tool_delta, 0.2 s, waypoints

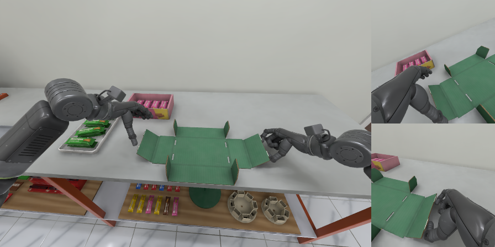R 273 414 322, -56 83 6, 8 -2 100, 30, tips 16 16 107, 16 78 108, 6 44 74, -10 40 66, -22 39 60. L -151 331 354, 35 93 -3, -16 3 -99, 96, tips 15 22 118, 21 -111 122, 4 -110 123, -12 -110 120, -28 -105 102. Base. Head 4 28. Camera 1220, -1 66 75, 100 2 0

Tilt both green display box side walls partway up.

R500500503t500500500i500500500m500500500r500500500l500500500 L538497508495492518500t500497503i500512504m500510503r500511502l501507504 B500500500
